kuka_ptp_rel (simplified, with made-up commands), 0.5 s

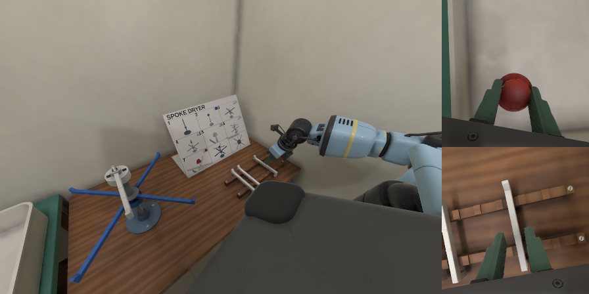R joints 129 116 -112 117 -106 60 16, 331 -592 832, 36 -7 -93, -19 -98 0, 26. L joints 124 74 -94 101 -89 66 0, 554 417 935, 38 -18 -91, -45 -89 -1, 34. Torso joints 381. Base. Head -50 38. Camera 179 -66 1296, 51 -60 -61, -76 -65 0

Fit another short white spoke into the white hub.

R: PTP_REL {A1 -0.78, A2 -2.47, A3 -5.86, A4 -2.70, A5 -2.56, A6 -6.38, A7 1.61}
L: GRIP(21.9)
